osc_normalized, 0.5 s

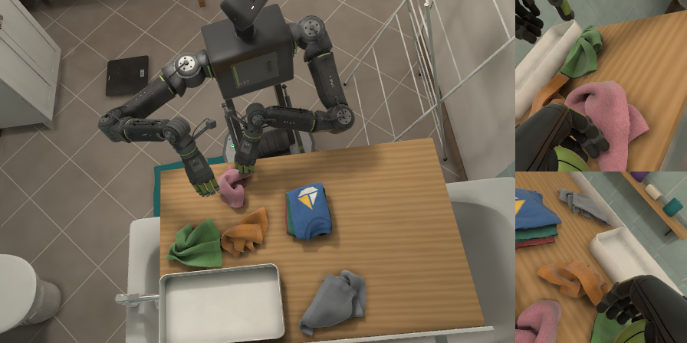R 423 -259 1024, 1 0 -100, 98 20 1, 60, tips 15 9 124, 21 84 125, 4 84 125, -13 85 122, -28 87 109. L 346 -132 901, 0 -1 -100, -73 68 0, 30, tips 15 -24 125, 21 -69 125, 4 -69 125, -12 -70 121, -28 -72 109. Base. Camera 961 -108 2248, -39 1 -92, 28 96 -11

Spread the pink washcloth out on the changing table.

[0.000, 0.000, 0.000, 0.000, 0.000, 0.000, -0.25, 0.000, 0.000, 0.000, 0.000, 0.000, 0.000, 0.000, 0.000, 0.000, 0.000, 0.000, 0.000, 0.000, 0.000, 0.000, 0.000, -0.002, -0.130, 0.000, 0.000, 0.000, 0.37, 0.000, 0.000, 0.000, 0.000, 0.000, 0.000, 0.000, 0.000, 0.000, 0.000, 0.000, 0.000, 0.000, 0.000, 0.000, 0.000, 0.000, 0.000]
